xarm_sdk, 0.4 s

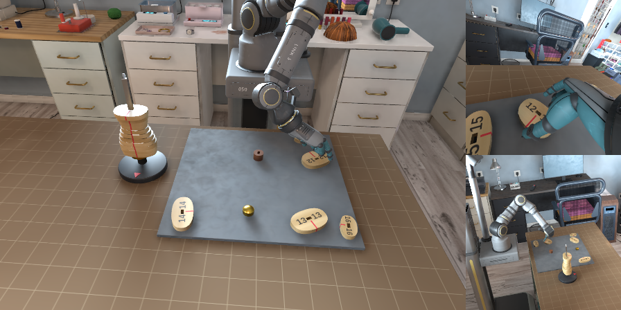R 425 172 46, -36 35 -87, 70 72 0, 50, tips 12 -3 104, 13 82 105, 5 36 62. Base. Camera 1107 -19 549, -79 -4 -62, -7 100 1
arm.set_servo_cartesian([424.9, 172.1, 46.1, -179.7, -30.1, 135.5])
arm.set_gripper_position(523)
arm.move_thumb(12.4, -3.1, 104.4)
arm.move_index(12.6, 81.8, 105.3)
arm.move_middle(5.5, 36.3, 62.2)
base.move(0.0, 0.0, 0.0)

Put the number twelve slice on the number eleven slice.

arm.set_servo_cartesian([425.6, 171.8, 23.4, -179.7, -30.1, 135.5])
arm.set_gripper_position(506)
arm.move_thumb(12.4, -2.1, 104.4)
arm.move_index(12.6, 80.8, 105.3)
arm.move_middle(5.5, 36.3, 62.3)
base.move(0.1, 0.0, 0.0)
